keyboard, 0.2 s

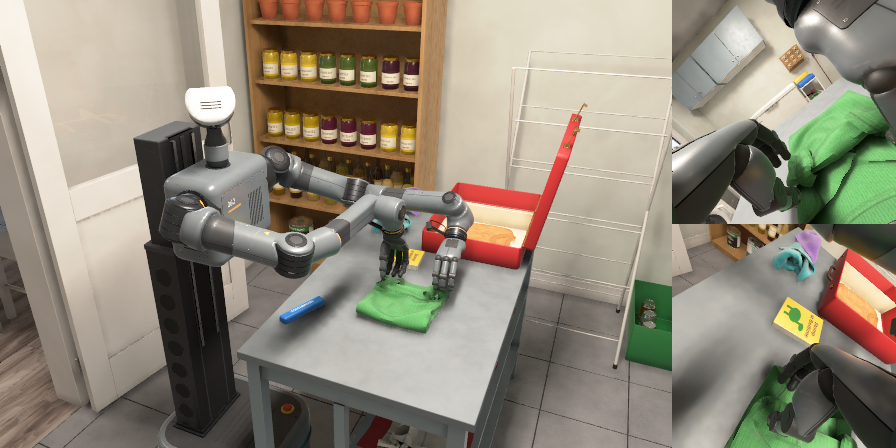R 139 888 1482, -19 93 -31, 47 37 80, 39, tips 17 19 123, 26 75 124, 6 74 124, -15 75 121. L 287 886 1407, -12 93 -35, 32 37 87, 38, tips 16 -20 124, 26 -74 125, 6 -74 125, -15 -74 121. Base. Camera 1748, -1 44 90, 100 2 0

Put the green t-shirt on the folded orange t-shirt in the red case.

R> d4 w7 i1 z5 thumb 0 -2 0 index 0 2 0 middle 0 1 0 ring 0 1 0 L> d3 r1 w7 i1 z4 thumb 0 2 0 index 0 -1 0 middle 0 -2 0 ring 0 -2 0
